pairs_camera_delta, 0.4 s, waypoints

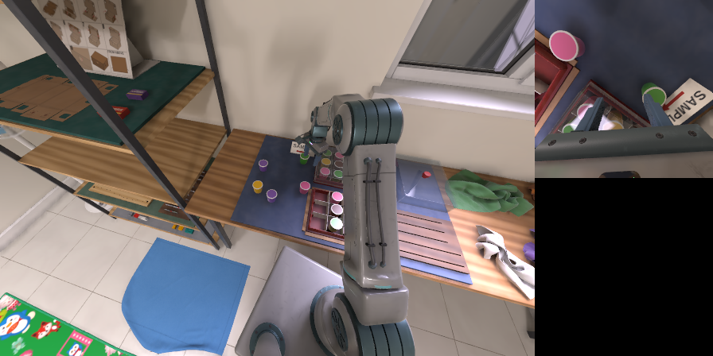R 204 -92 835, 0 59 80, -49 -70 52, 62. Base. Camera 724, 0 -59 -81

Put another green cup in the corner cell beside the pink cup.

position x=-11 y=-40 z=+45 rotation rx=+0.4 ry=+0.0 rz=+0.1 | base forward=+0 left=+0 turn_left=+0.0
